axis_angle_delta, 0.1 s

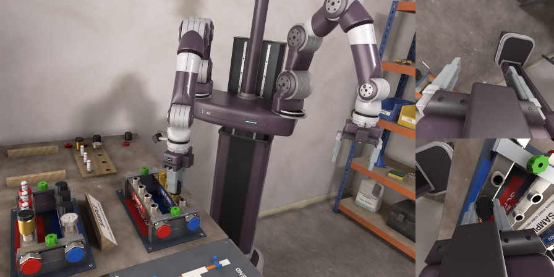R 454 -71 103, 0 0 -100, 100 -9 0, 34. L 242 417 226, 0 0 -100, 0 -100 0, 94. Base. Camera 1235 276 600, -88 -29 -36, -35 93 10

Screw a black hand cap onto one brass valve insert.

right position: 0.0 0.0 -0.1; rotation: 0.00 0.00 -1.00 29.0; gripper: 3.1
left position: 0.0 0.0 0.0
base: 0.0 0.0 0.0
